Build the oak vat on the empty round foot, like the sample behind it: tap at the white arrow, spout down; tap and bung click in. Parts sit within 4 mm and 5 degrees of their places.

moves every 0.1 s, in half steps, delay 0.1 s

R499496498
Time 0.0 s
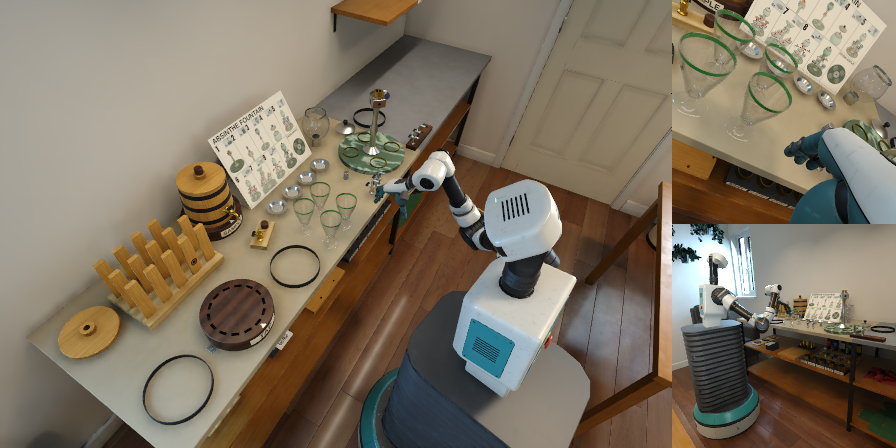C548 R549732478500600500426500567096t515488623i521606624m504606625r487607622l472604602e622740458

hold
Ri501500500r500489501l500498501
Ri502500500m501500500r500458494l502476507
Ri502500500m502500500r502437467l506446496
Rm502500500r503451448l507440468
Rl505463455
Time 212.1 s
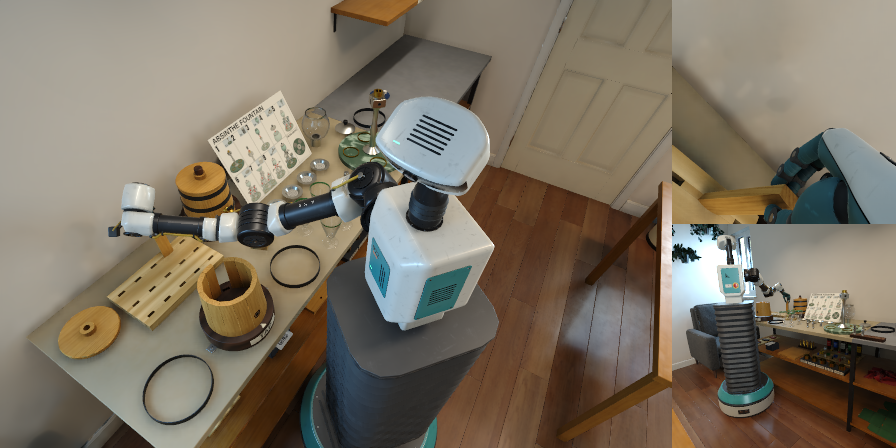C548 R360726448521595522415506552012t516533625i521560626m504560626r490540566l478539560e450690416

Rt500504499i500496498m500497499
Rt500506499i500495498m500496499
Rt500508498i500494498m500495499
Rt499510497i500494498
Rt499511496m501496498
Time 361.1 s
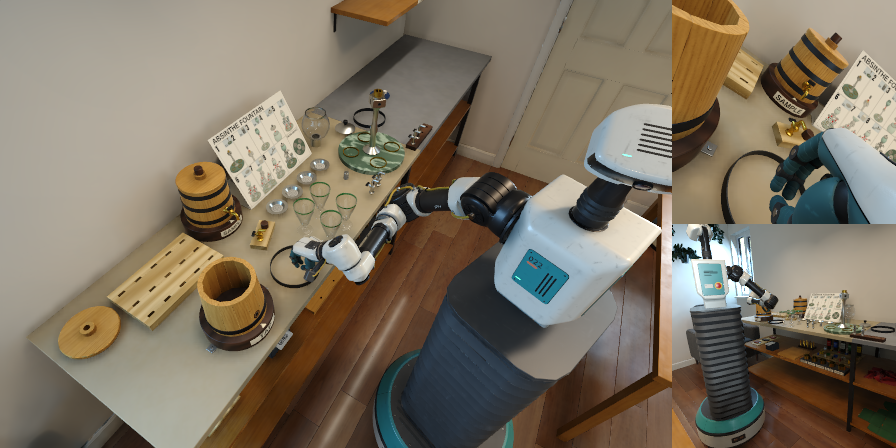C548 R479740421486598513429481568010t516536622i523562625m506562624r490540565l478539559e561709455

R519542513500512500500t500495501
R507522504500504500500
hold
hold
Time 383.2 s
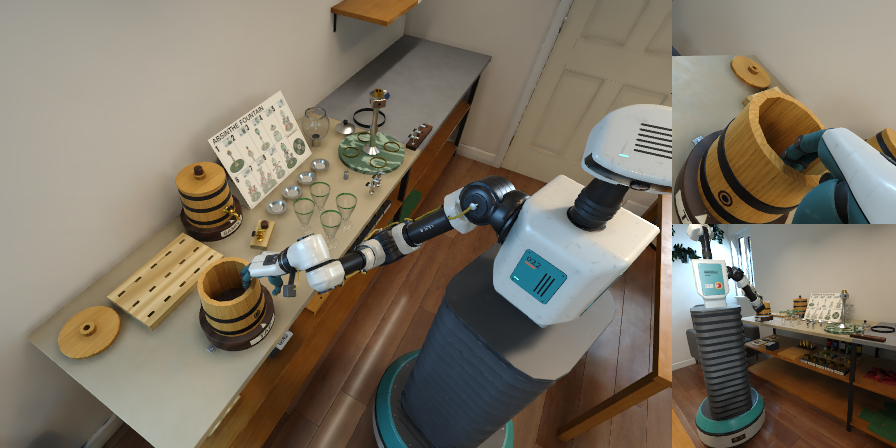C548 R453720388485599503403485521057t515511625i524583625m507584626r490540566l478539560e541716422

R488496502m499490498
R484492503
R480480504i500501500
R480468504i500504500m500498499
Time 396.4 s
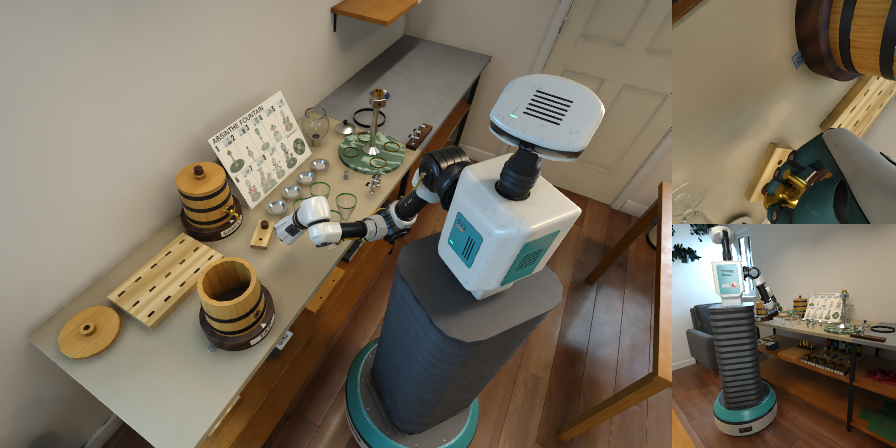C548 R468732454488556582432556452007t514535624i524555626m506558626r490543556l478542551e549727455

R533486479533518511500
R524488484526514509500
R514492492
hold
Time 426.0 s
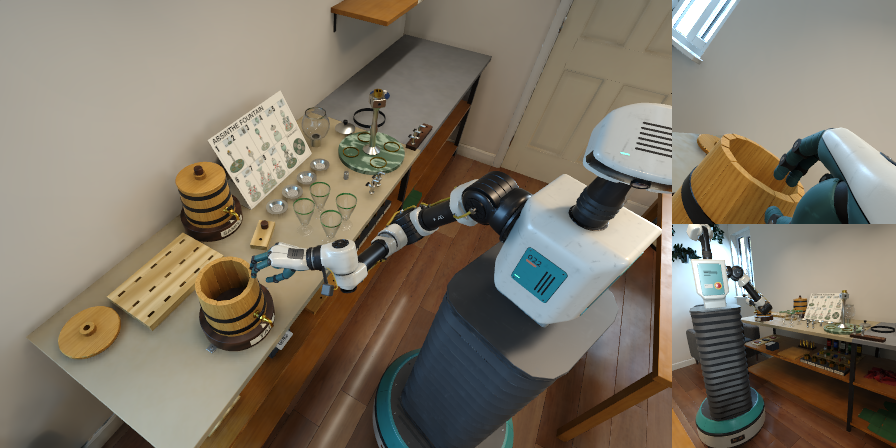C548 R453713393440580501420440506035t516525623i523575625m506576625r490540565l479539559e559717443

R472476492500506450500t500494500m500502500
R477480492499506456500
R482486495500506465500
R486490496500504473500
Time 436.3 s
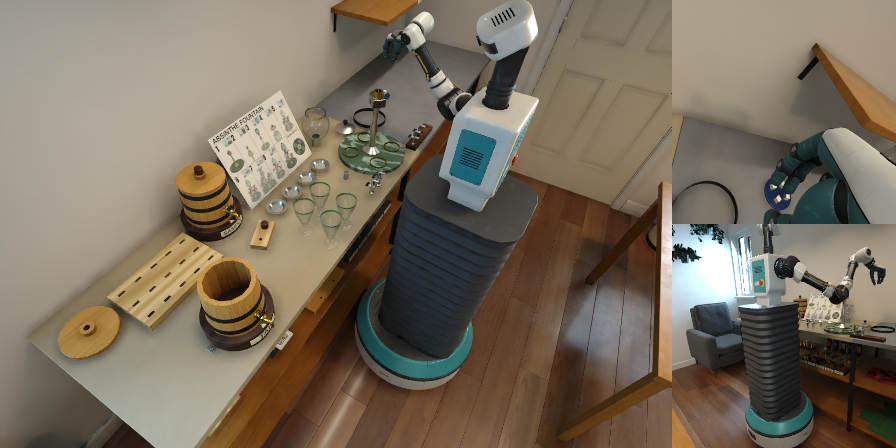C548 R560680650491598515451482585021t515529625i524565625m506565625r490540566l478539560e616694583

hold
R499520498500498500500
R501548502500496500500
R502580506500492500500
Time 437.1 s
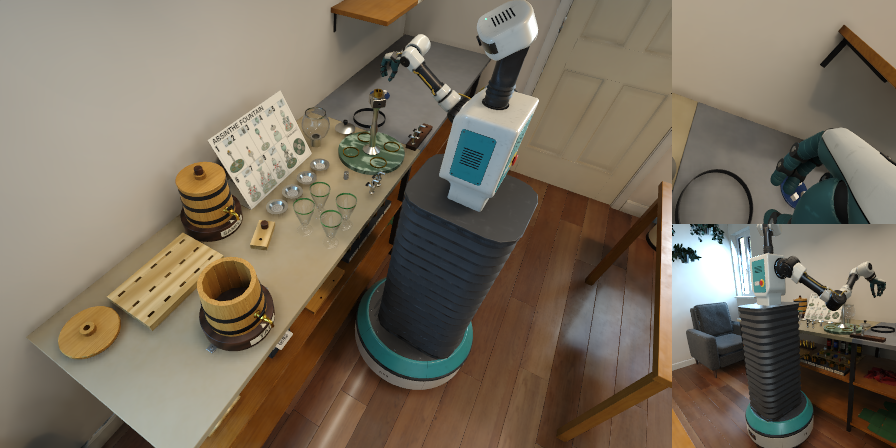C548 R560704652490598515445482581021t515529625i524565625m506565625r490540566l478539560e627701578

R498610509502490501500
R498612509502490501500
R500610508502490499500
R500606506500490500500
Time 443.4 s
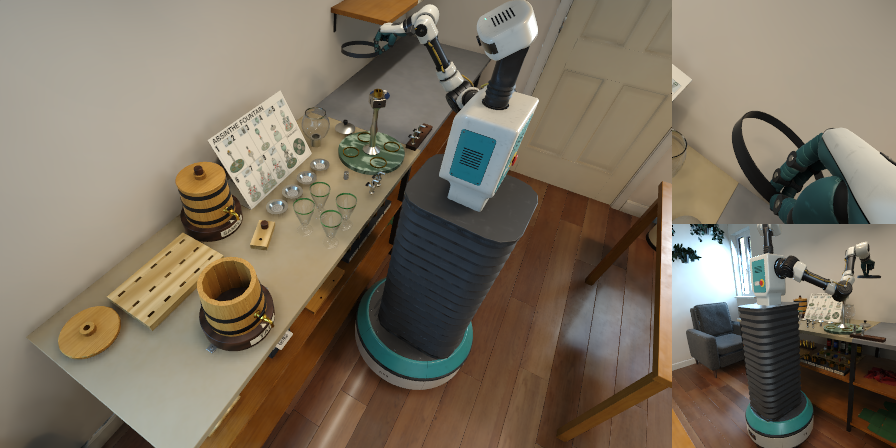C548 R542665630469594513413466536000t516543622i524553625m506553626r490543556l478542551e620689586

R436484427501462502500
R439490429501462502500
R440494432501462502500
R441496434501462502500
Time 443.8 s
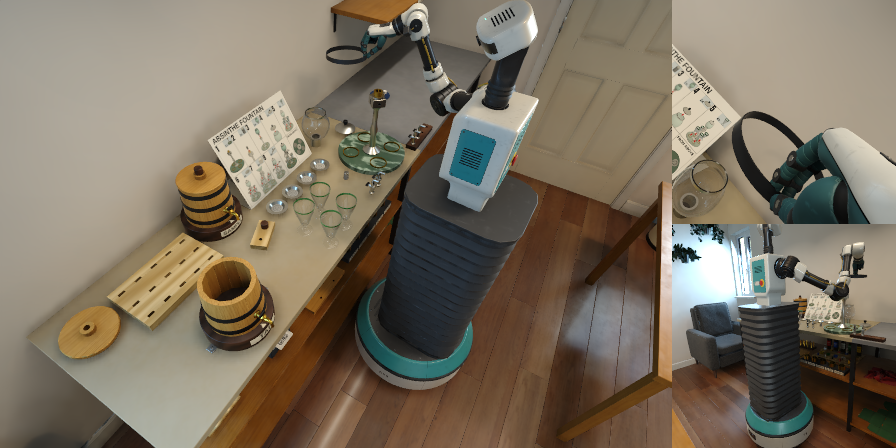C548 R529663616466594504407465511000t516543622i524553625m506553626r490543556l478542551e605690582

R439496435500460500500
R439496437500460500500
R439498437501462502500
R440502439501462502500
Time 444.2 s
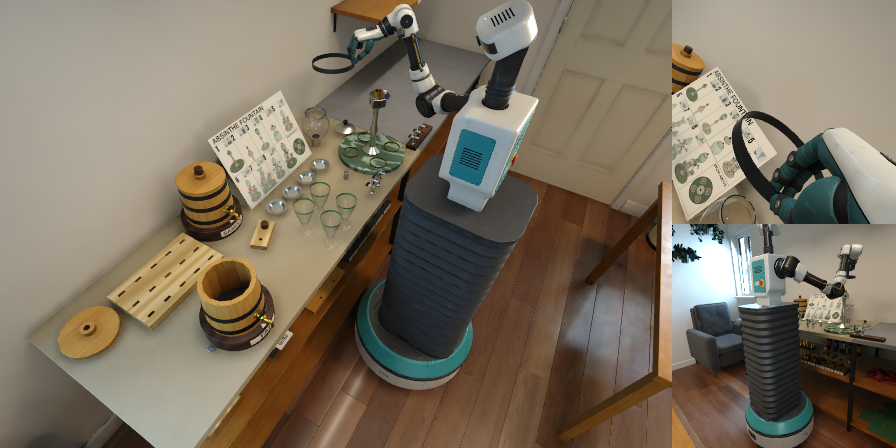C548 R518664604466594495407466488000t516543622i524553625m506553626r490543556l478542551e594689579

R440504441501462502500
R441508445500462500500
R445512448500462500500
R446516452501462502500t507542471m497472479
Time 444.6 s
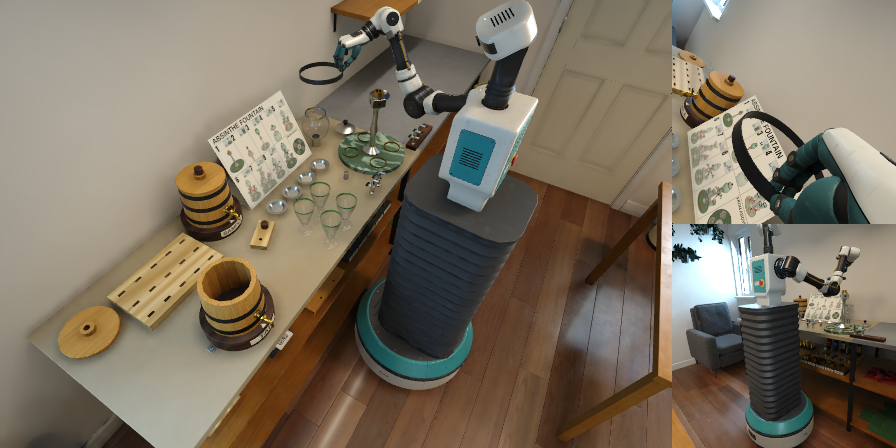C548 R506666593468594487413466464000t515543622i524553625m506553626r490543556l478542551e581686572

R449516457501464502500
R460512464501472502500
R472508475500480500500
R487502485
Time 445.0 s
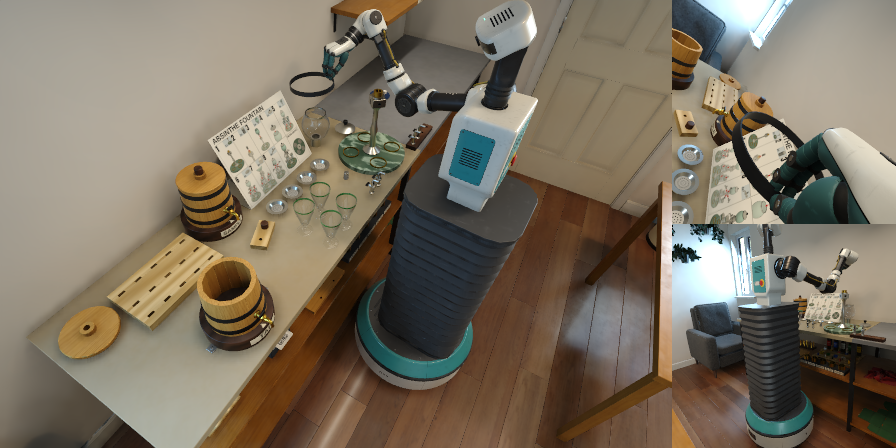C548 R496670584472594479425466444000t515543622i524553625m506553626r490543556l478542551e570681566

hold
hold
R501496498
hold
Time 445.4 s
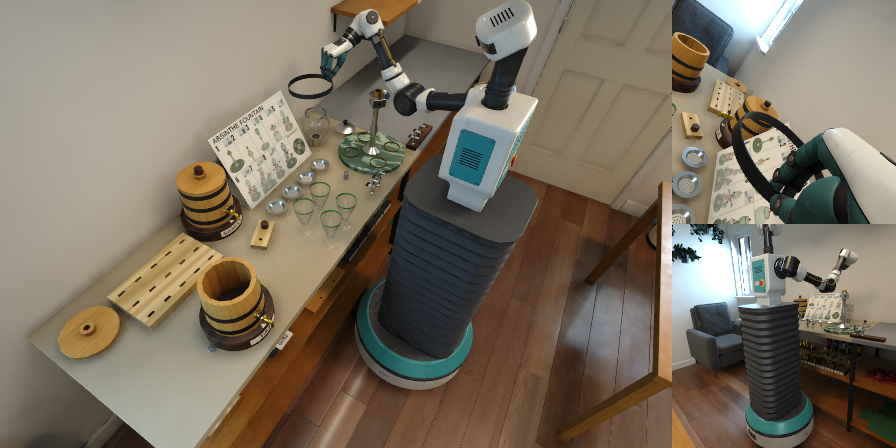C548 R495670584473594479425466443000t516543622i524553625m506553626r490543556l478542551e570680566

B500504506
B500510517
B500517529
B500524541
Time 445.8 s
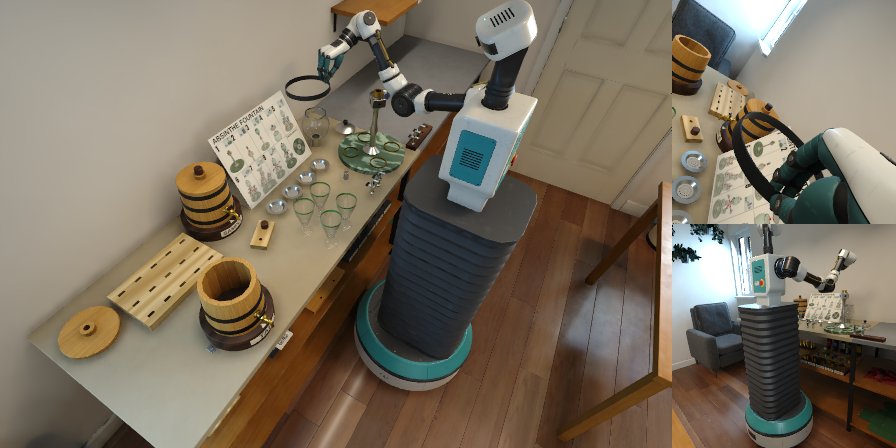C548 R489670577473594478428465440000t516543622i524553625m506553626r490543556l478542551e564680561

Rt507541472 B500530552
B500536561
B499541569
B499544575
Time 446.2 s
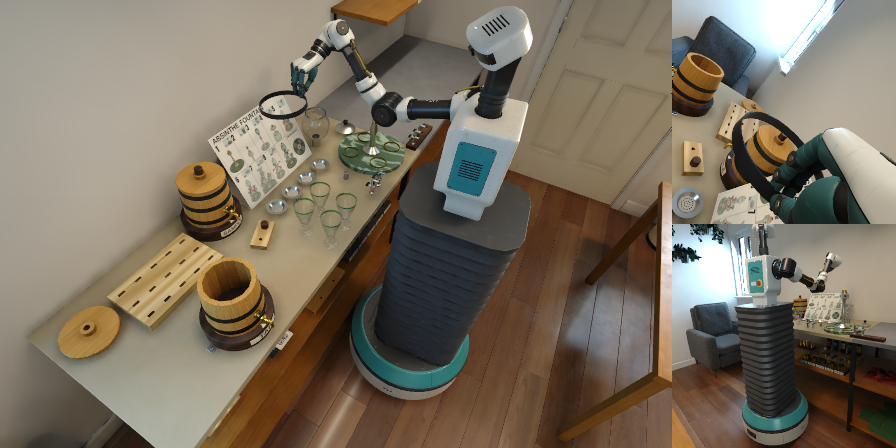C548 R468670549477594474437466430000t516543622i524553625m506553626r490543556l478542551e548680548

B499546580
B499547582
B498547581
B498547581
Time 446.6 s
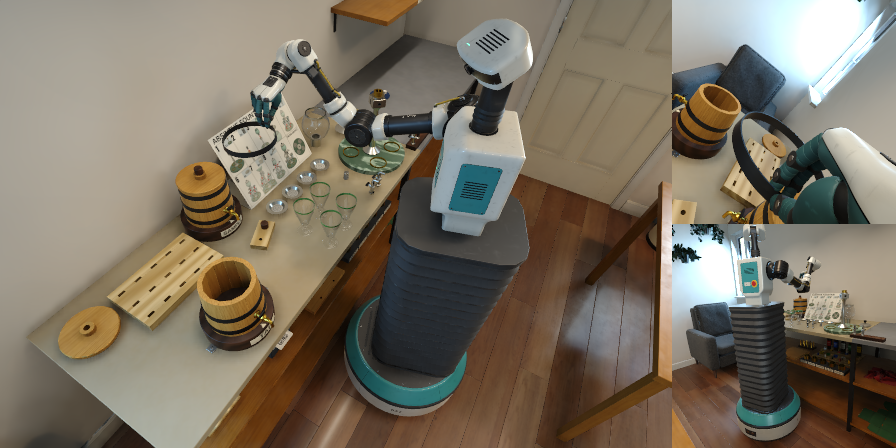C548 R443670494484594469457466416000t516543622i524553625m506553626r490543556l478542551e518680509

B498545577
B499542571
B499537564
B500532555
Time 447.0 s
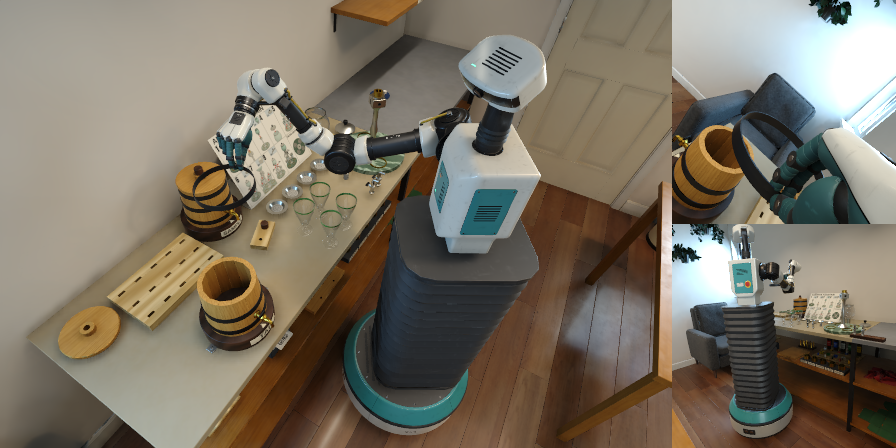C548 R433670445491594467475466409000t516543622i524553625m506553626r490543556l478542551e504680476

B500526545
B500519533
B500512522
hold
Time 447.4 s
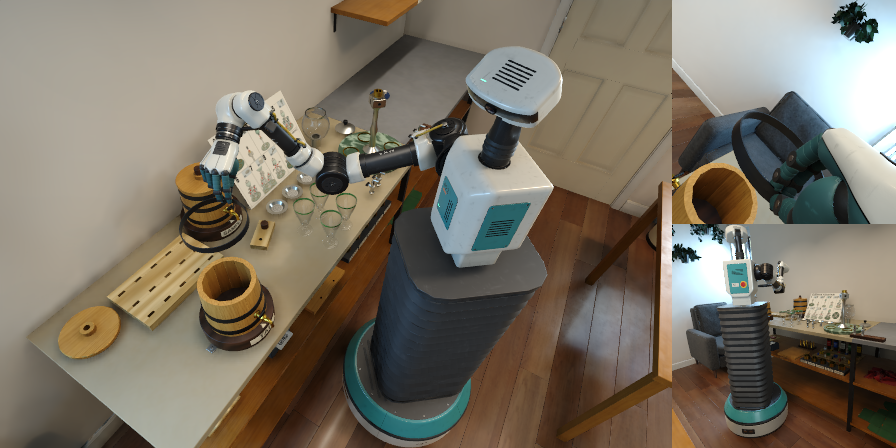C548 R432670420495594466485466407000t516543622i524553625m506553626r490543556l478542551e499680459

hold
R501496504498500501500
Rt506541473i493473484m497471478
hold
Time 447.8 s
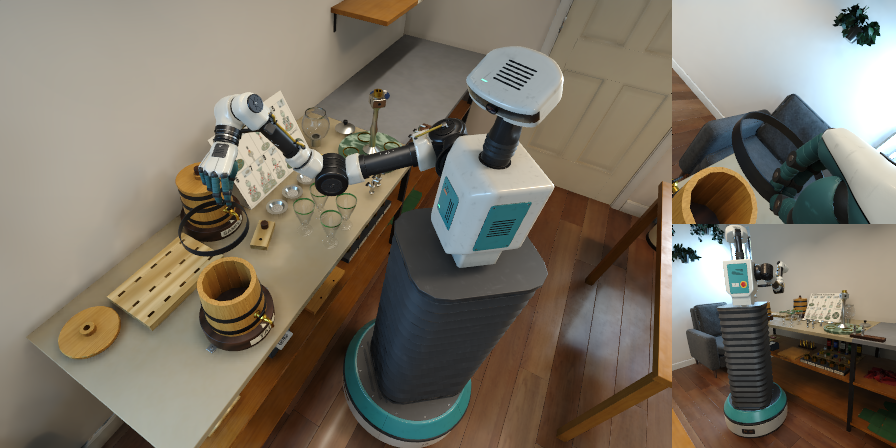C548 R432670421494594466485465407000t515543623i524553625m506553626r490543556l478542551e499680459

hold
hold
hold
hold
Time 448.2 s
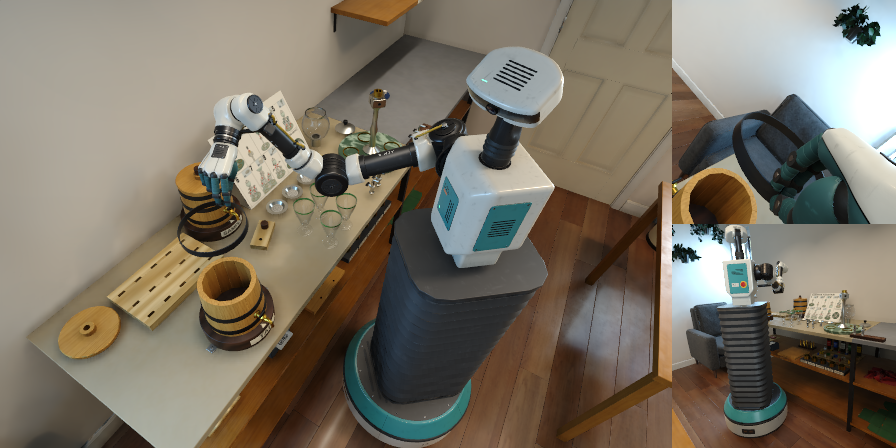C548 R432670420494594466485465407000t515543623i523553625m506552625r490543556l478542551e499680458

R501516496500498500500
R499538490500494500500
R497562484500492500500
R497576484500490500500
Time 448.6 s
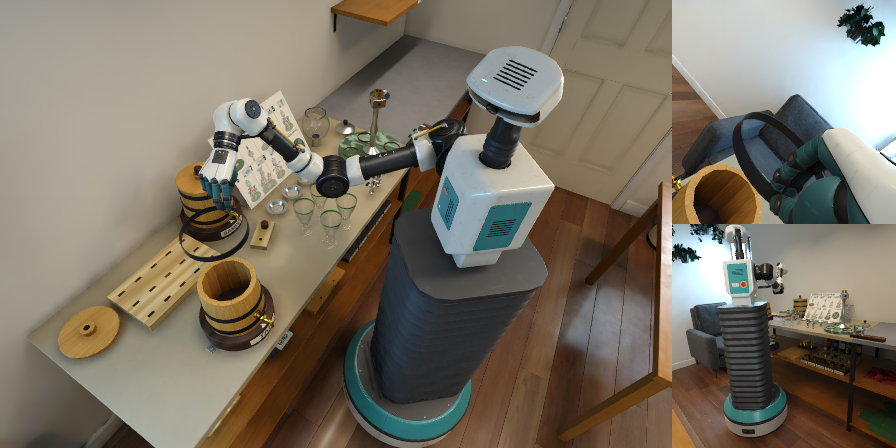C548 R432677419496594466488466407000t515543623i523553625m506552625r490543556l478542551e500683457

R497588482500490500500
R497590482498488501500
R497584484498490501500
R498574488501492502500
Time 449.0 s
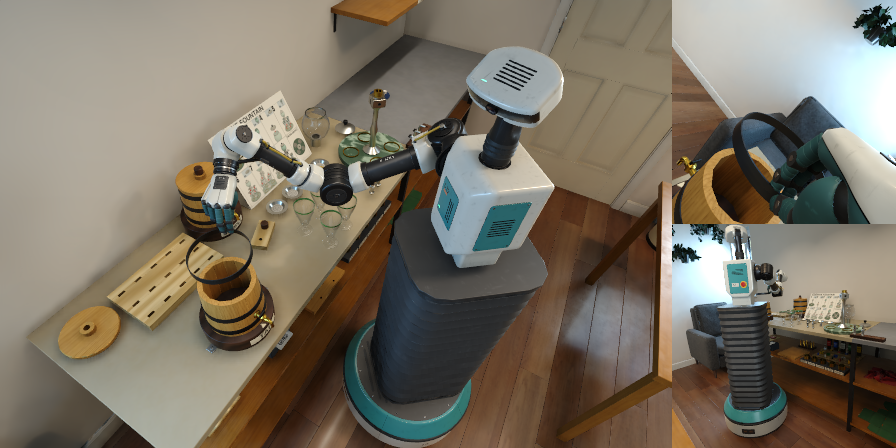C548 R431694416498594465495465406000t515543623i523553625m506552625r490543556l478542551e502687456

R499554490501494502500
R500538494
R501518496
hold
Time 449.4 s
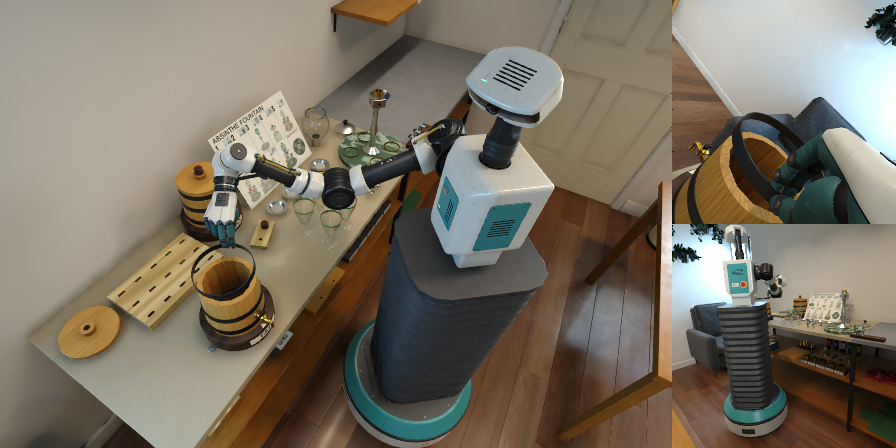C548 R430706414499594466498466406000t515543623i523553625m506552625r490543556l478542551e503690454

hold
hold
R504496499
hold
R502504499496498501500
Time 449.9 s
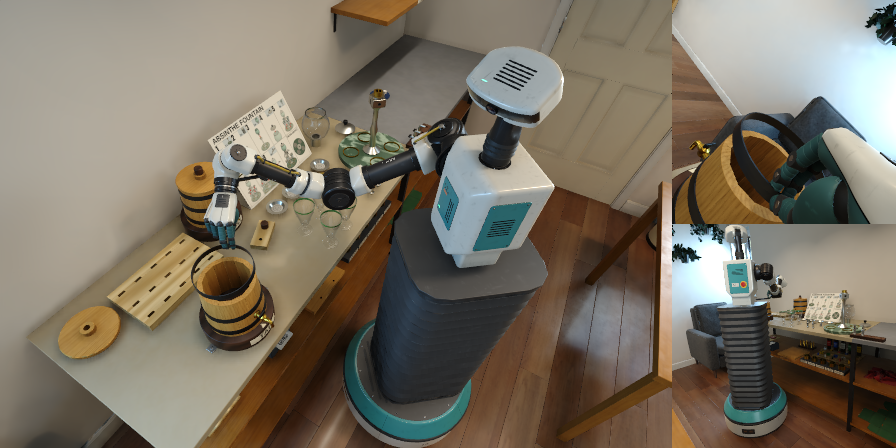C548 R430706414499594466498466406000t515543623i523553625m506552625r490543556l478542551e504690454

R502510499491496505500t506540474
R502518501487496506500
R504518501487494506500
R502518501489494505500
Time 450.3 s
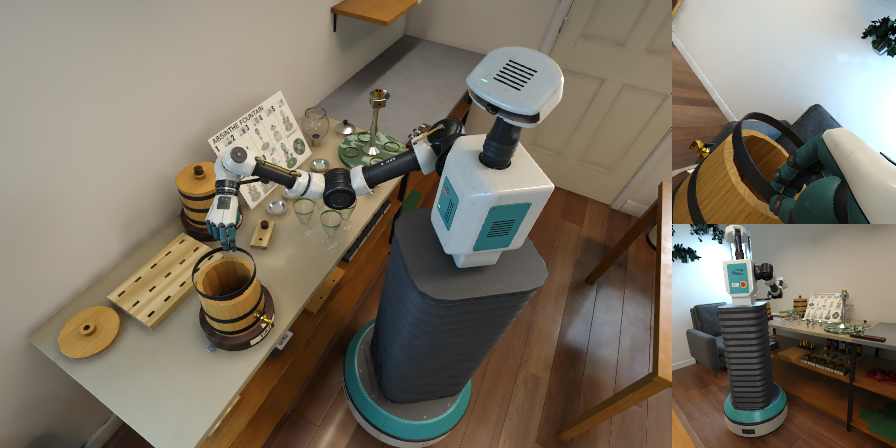C548 R430709414497591459502459409000t515542623i523553625m506552625r490543556l478542551e505692457

R502514499491496505500
R503516497
R503518495
R503512495
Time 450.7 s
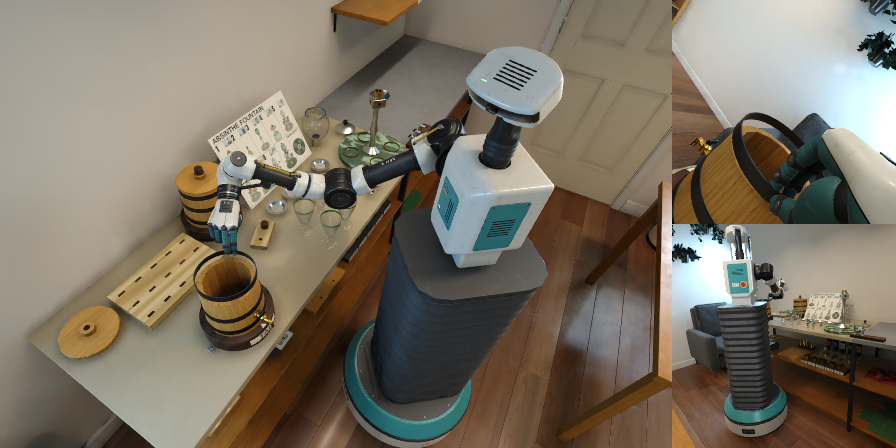C548 R430713414496589455505456411000t515542623i523553625m506552625r490543556l478542551e505693458

R502504493
R503498491502500499500
R503496489508500500500
R503496489515500500500
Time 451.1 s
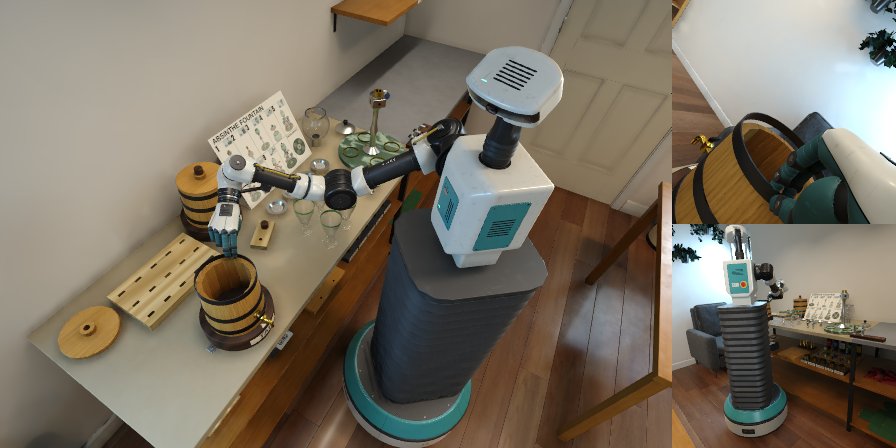C548 R430714413497590457505458410000t515542623i523553625m506552625r490543556l478542551e505693456

R503496489519500501500
R503496489519500501500
R503496489519500501500
R503496491512500498500
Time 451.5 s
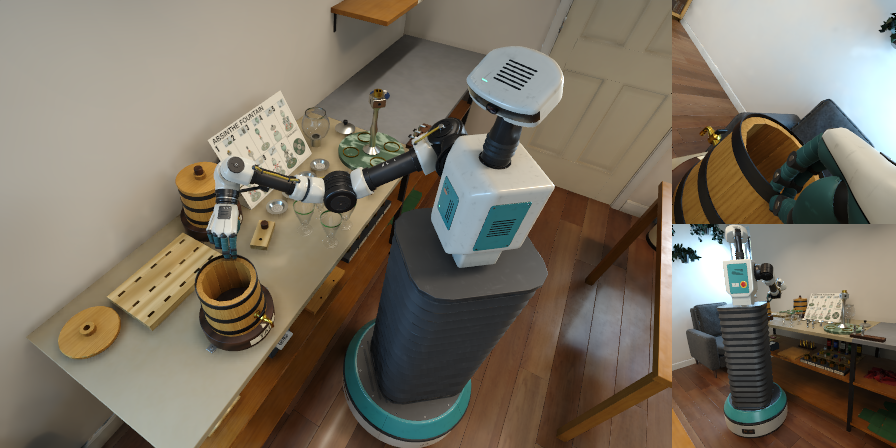C548 R429714412496595470505470405000t515542623i523553625m506552625r490543556l478542551e504691451

hold
R503498495500500500500
hold
Rt502522490i498490494m499487491l501500500
Rt500499500i501511500m502511499
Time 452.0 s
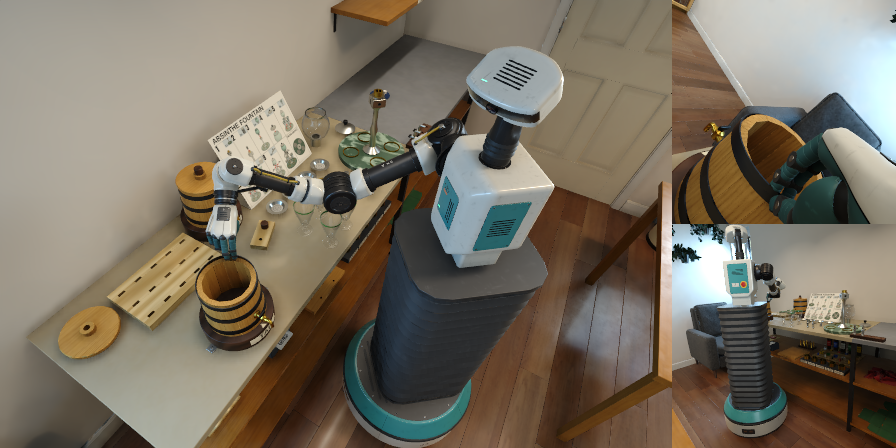C548 R429714412497596472504472404000t515542623i523553625m506552625r490543556l478542551e504690450

Rt500501500i500511500
Rt501500500i498511500m505511499
Ri500514501m506513500
Ri502517501m503517502
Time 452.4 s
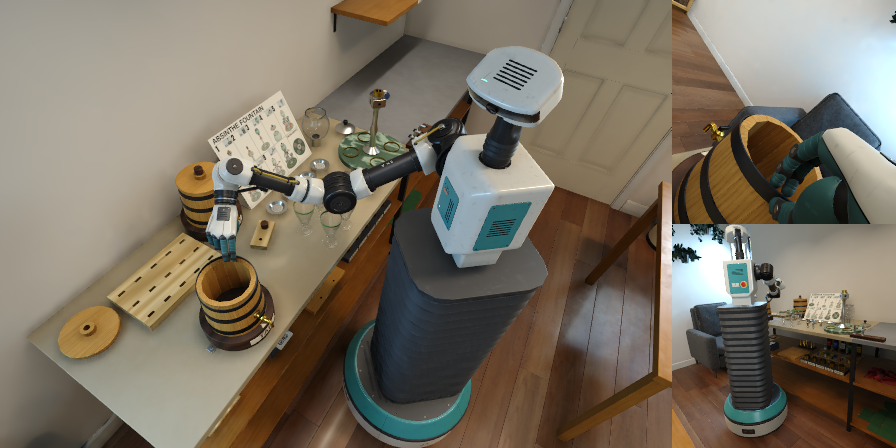C548 R429714412497596472504472404009t515540623i523565625m509564624r490543556l479542551e504690450

Ri504518501m501518502
hold
Ri502505500
hold
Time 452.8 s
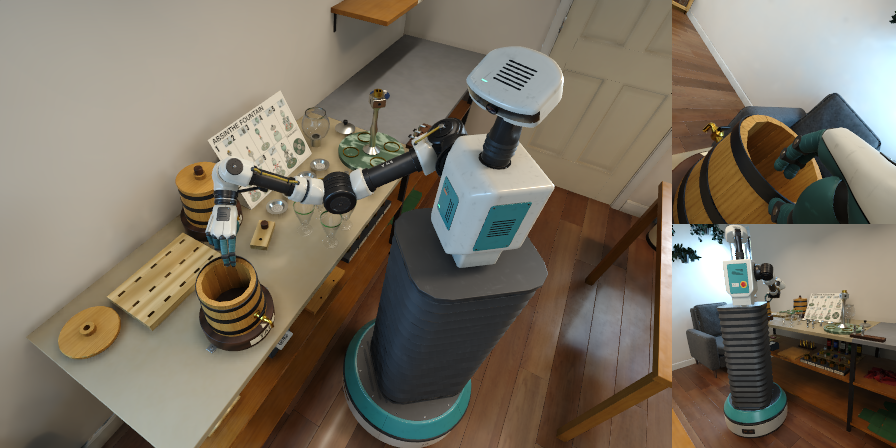C548 R429714412497596472504472404029t515540623i527585626m511584626r490543556l479542551e504690450

hold
R504496505498504494500
R502492512497510490500
R502482508
R501474498499504498500t500501500i498501500m498501500
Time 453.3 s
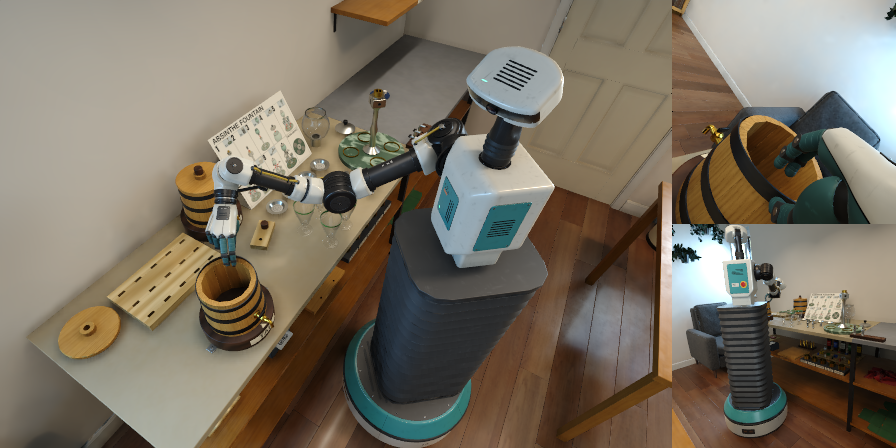C548 R429714413499596471499471404028t515541623i527585626m511584626r490543556l479542551e504691452

R503478489i496501500m496502500
R502490487i495502500m495502500
R503502491
R501508498m498501499
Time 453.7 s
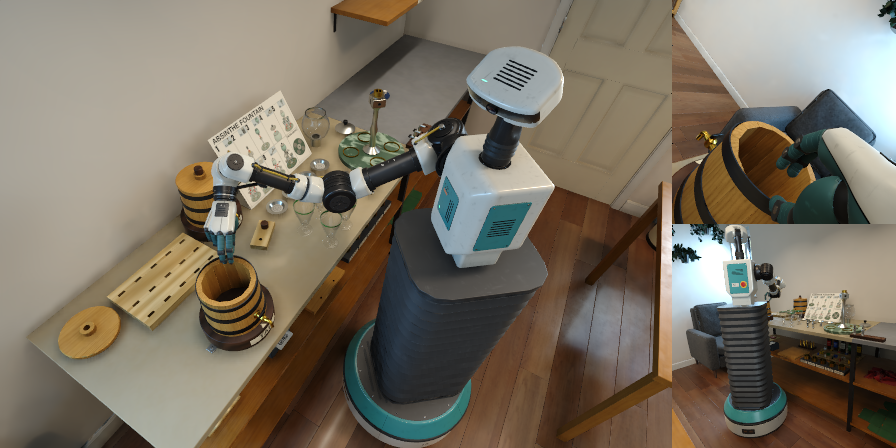C548 R429711411499596471499471404029t515542623i523586626m506586626r490543556l479542551e504690451

R503512503i499500500
R503512503
R504506507m499500500
R503502510
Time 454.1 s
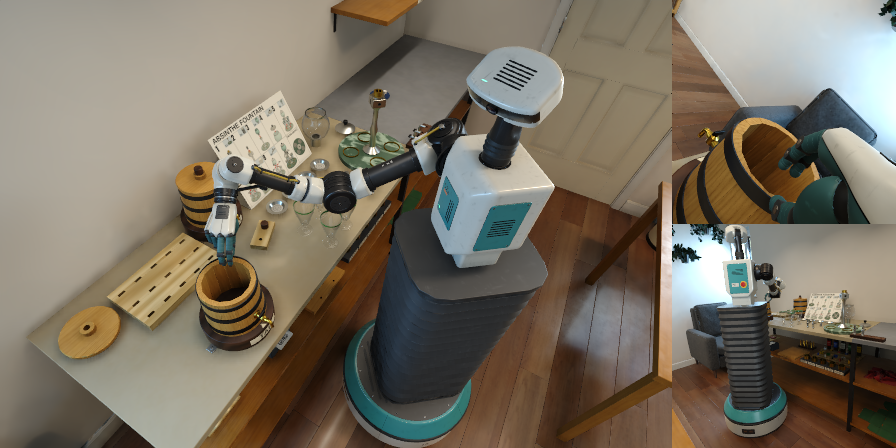C548 R429713412499596471499471404030t515542623i521587626m505587625r490543556l479542551e504691451

R503506510
R504512505
R503510495
R502504485
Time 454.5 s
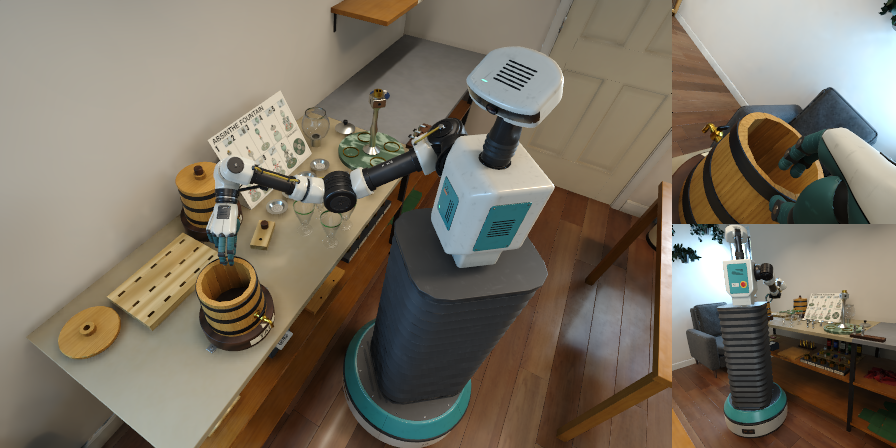C548 R430716414500596471499471404030t515542623i521587626m504587625r490543556l479542551e504692452

R501498483
R503498489
R503500495
R503504497
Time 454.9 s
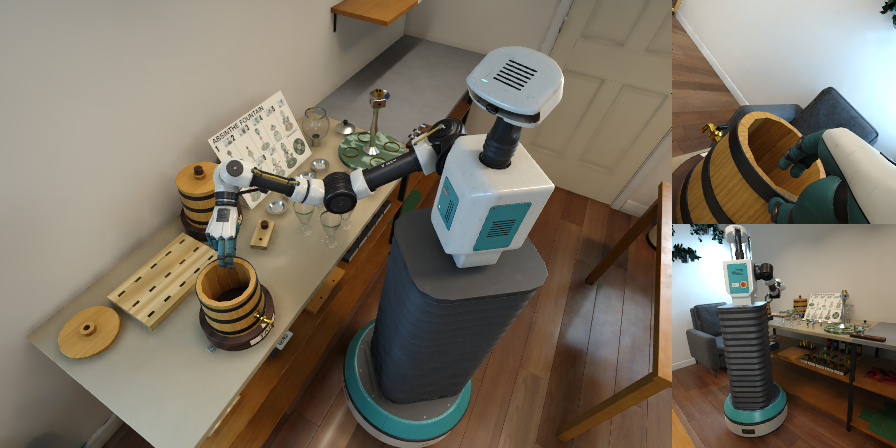C548 R429716412499596471499471404032t515540624i521587626m504587625r490543556l479542551e504691451

R503506497
R503506497
R503504497
R503504497
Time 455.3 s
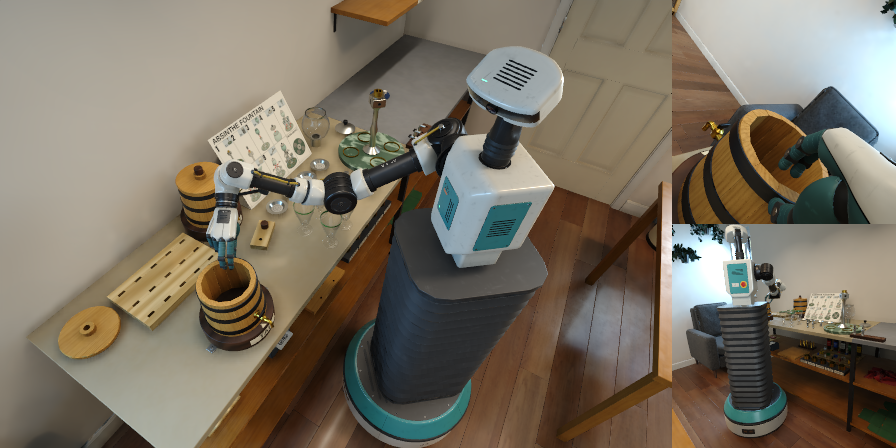C548 R429718412499596471499471404032t515540624i521587626m504587625r490543556l479542551e505692451

hold
hold
hold
R503500497
R503502497
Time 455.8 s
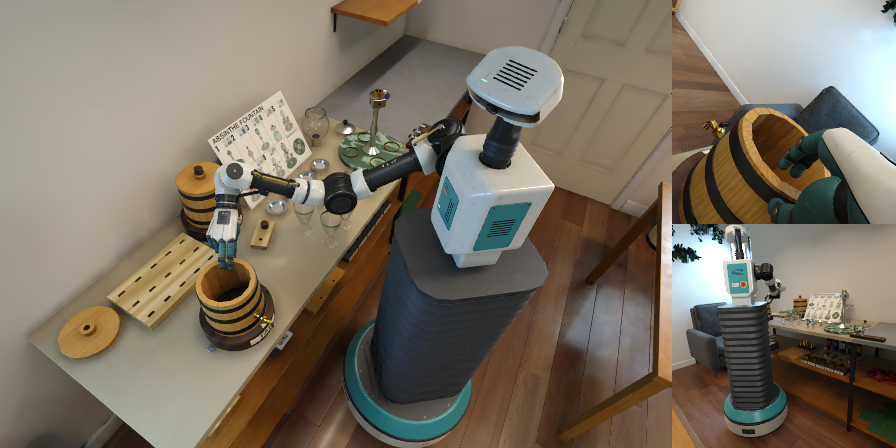C548 R429718412499596471499471404032t515540624i521587626m504587625r490543556l479542551e505692451

R503498497
R503494497
R504492499
R503494503
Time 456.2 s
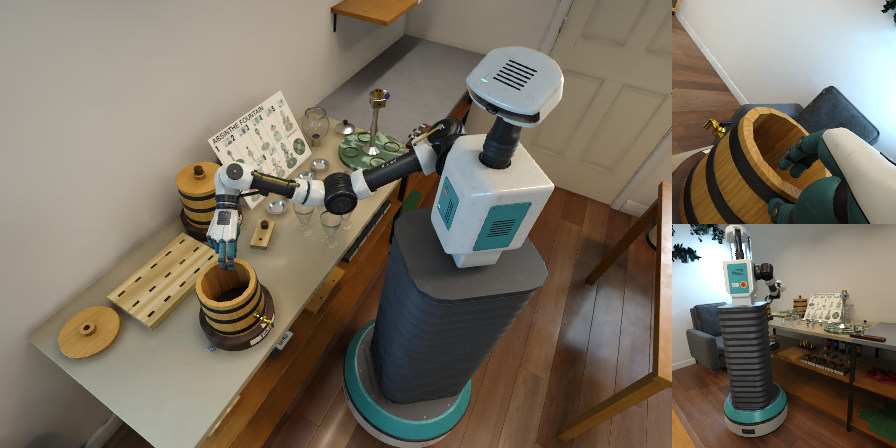C548 R429719412500596471499471404032t515539624i521587626m504587625r490543556l479542551e505692451

R504496505
R502496508
R502496508
R502494508
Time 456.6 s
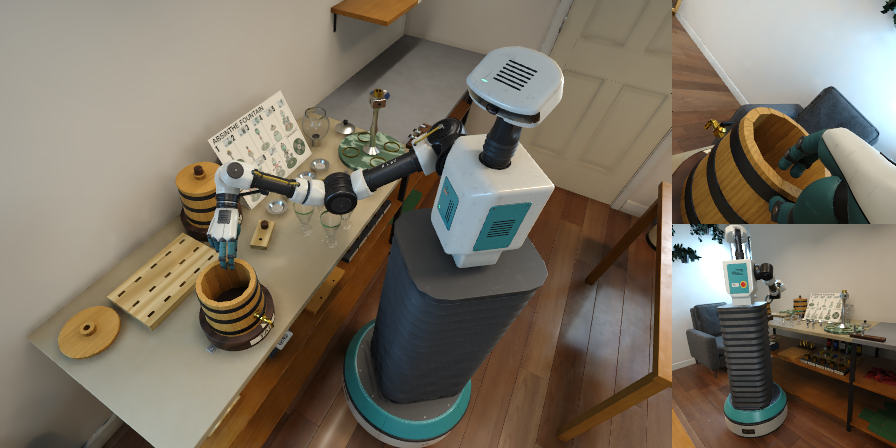C548 R429718414499596471499471404030t515542623i521587626m504587625r490543556l479542551e505692452

R503494503
hold
hold
R506498498498504501500
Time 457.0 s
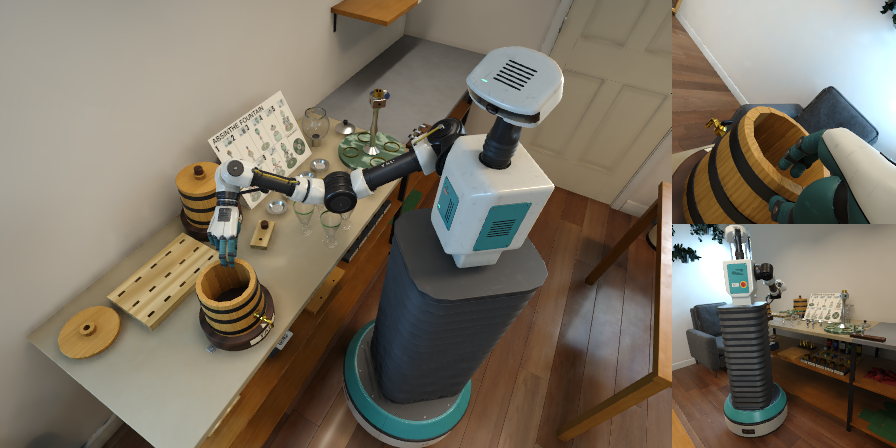C548 R429718414499596471499471404030t515542623i521587626m504587625r490543556l479542551e505692453

R508500500496508501500
R513504500494510500500
R513502500492510500500
R511502501492510502500
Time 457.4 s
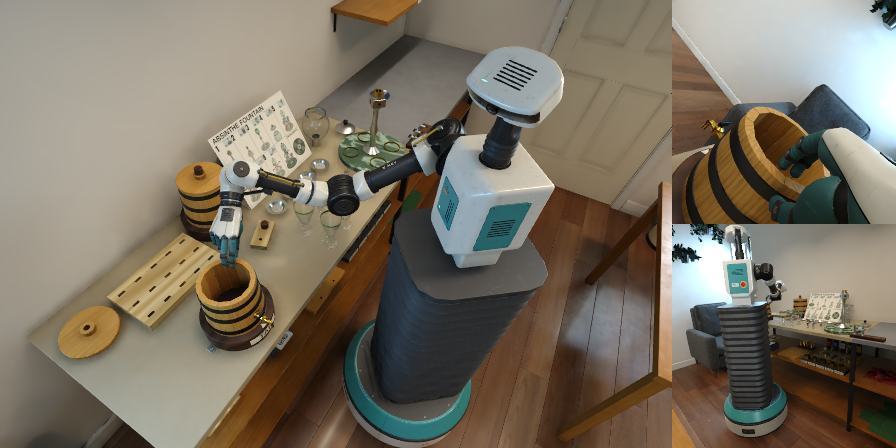C548 R431719415497594467493467406030t515542623i521587626m504587625r490543556l479542551e508698454

R511502501494512502500
R510504499494512502500
R512504498494510500500
R512502498494510500500
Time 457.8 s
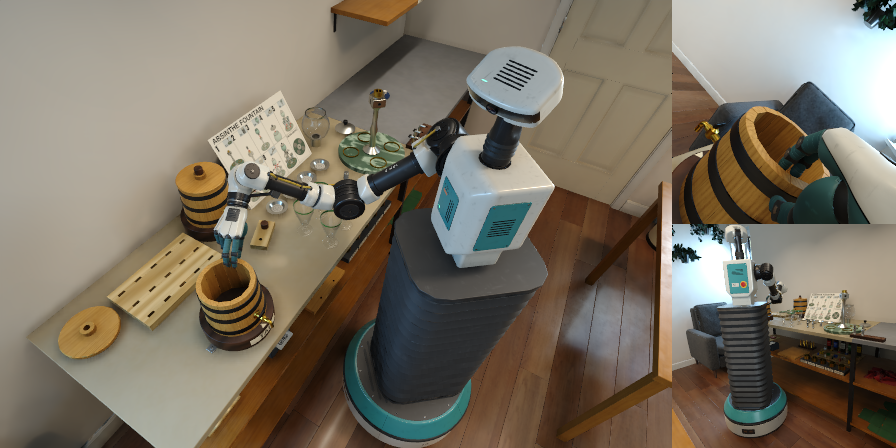C548 R432720415494593464487463408030t515542623i521587626m504587625r490543556l479542551e512702456

R512502498494510502500
R511502501494510502500
R511504501494510502500
R510506499494510500500
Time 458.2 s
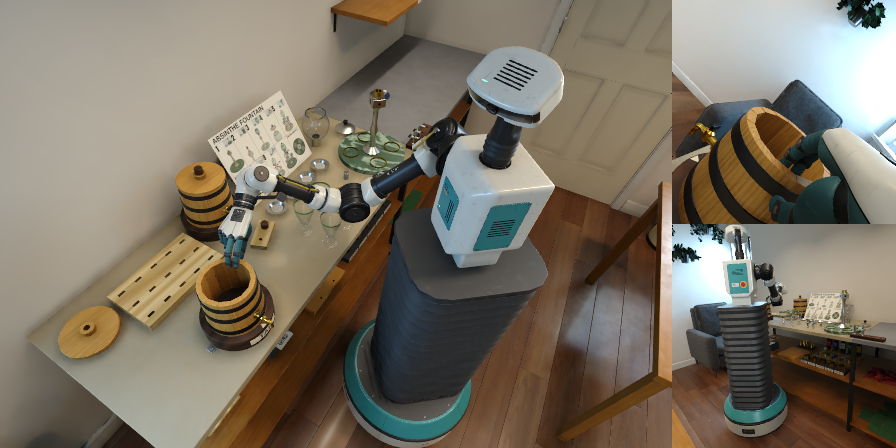C548 R434721415490591460480459411030t515542623i521587626m504587625r490543556l479542551e517708458

R509512495496508499500
R504512493498504501500i499500499
R500510487
R498502488
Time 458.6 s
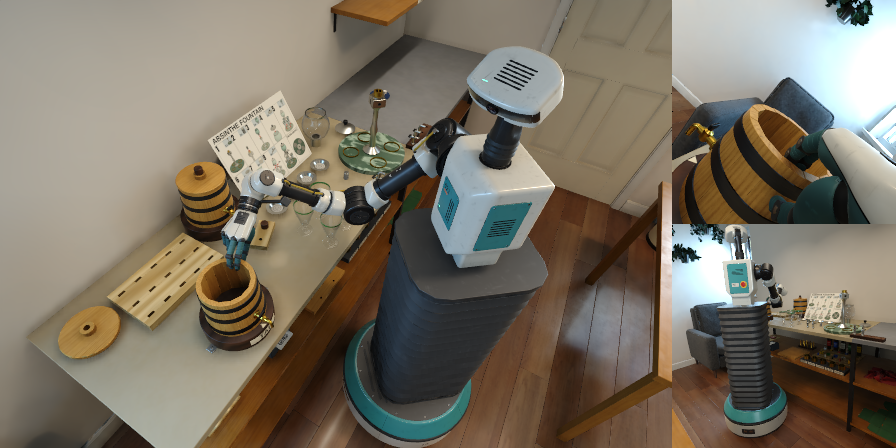C548 R435724414489590458476457413030t515542623i521586625m504587625r490543556l479542551e519711458

R498494488
R501490489
R502488491
R502486493i501500501
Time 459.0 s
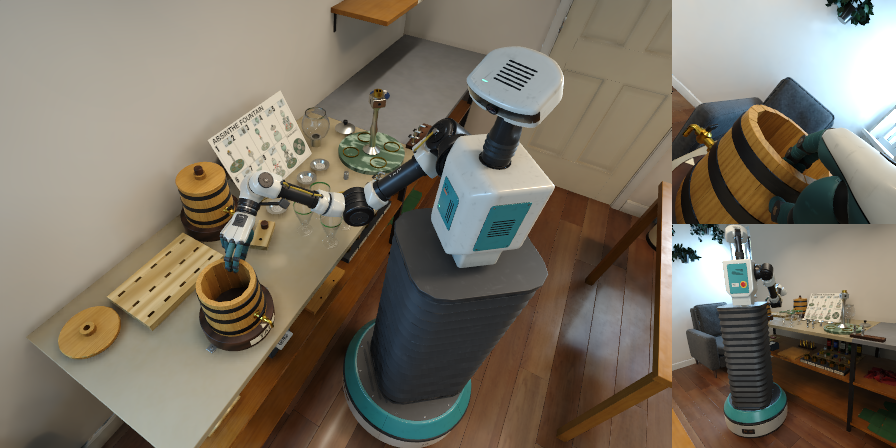C548 R434723412489590458476457413032t515540624i520587625m504587625r490543556l479542551e519710456

R500484494
hold
hold
hold
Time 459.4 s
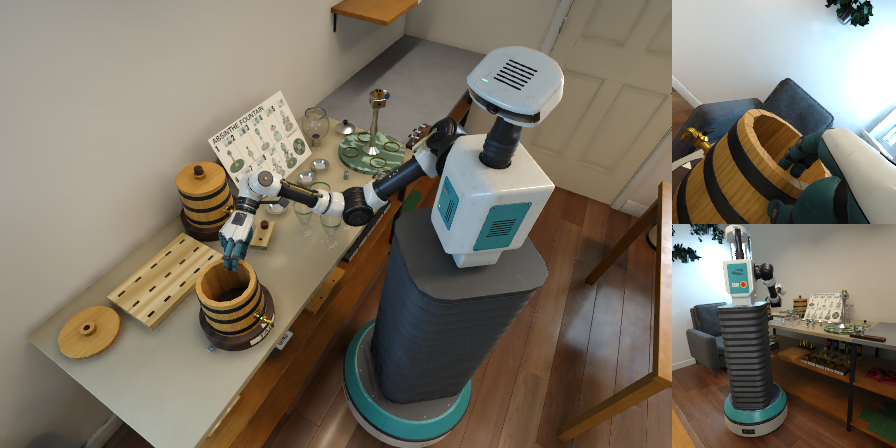C548 R434722412489590458476457413034t515538624i521587626m504587625r490543556l479542551e518710456

R505500503
R506506507
R504512505
R501512498
R499506490
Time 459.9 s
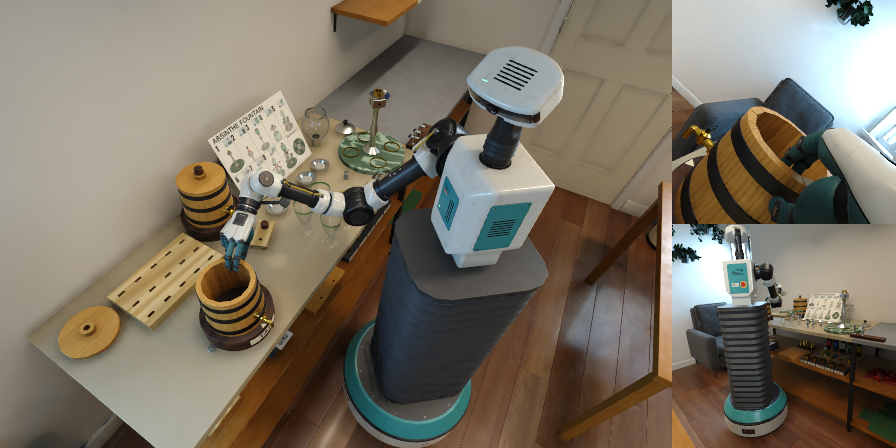C548 R434724413489590458476457413030t515541623i521587626m504587625r490543556l479542551e519711457

R500498485
R500490485
R500486487
R499486490
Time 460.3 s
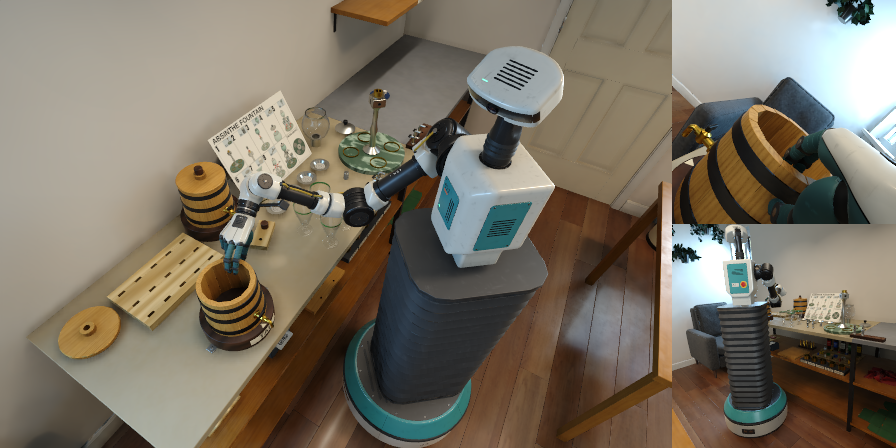C548 R434724411489590458476457413034t515538624i521587626m504587625r490543556l479542551e519710455

R500486492
R502488493
hold
hold
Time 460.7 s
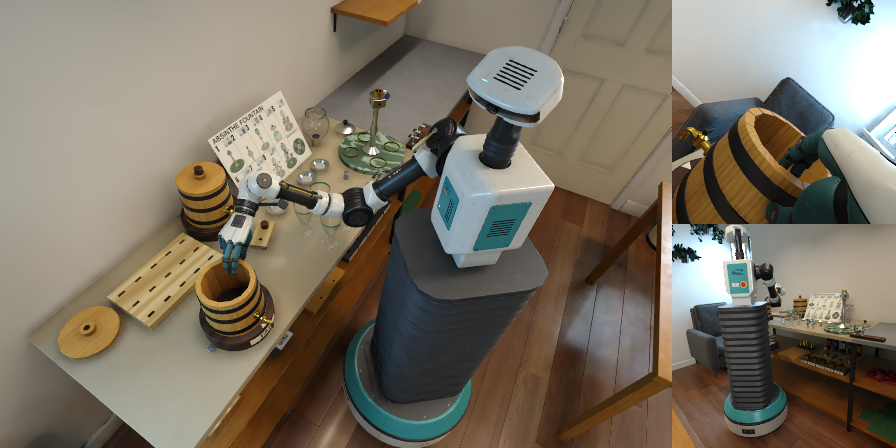C548 R434722411489590459476457413037t515535625i521587626m504587625r490543556l479542551e518710455

R502492493
Ri500493500m500494500
Ri500482500m500485501
Ri500483500m500485501
Ri500485499m500485500
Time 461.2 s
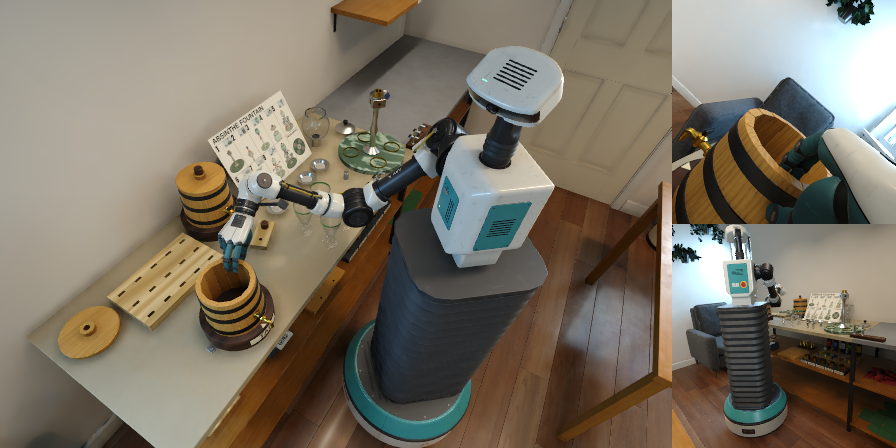C548 R434722411489590459476457413026t515535625i521575626m504577626r490543556l479542551e518710455

Rm500489499
hold
Ri499496500
Ri499495500
Ri499494499m500498499
Ri500493499
